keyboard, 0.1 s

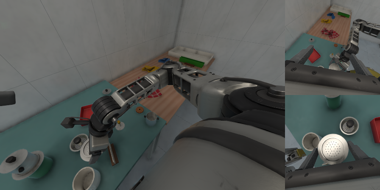R -192 394 123, -45 88 -18, -38 -1 93, 88. L -260 100 130, 44 54 72, 84 3 -54, 110. Base. Camera 509, 0 70 72, 100 0 0

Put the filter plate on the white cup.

R> a2 s14 x4
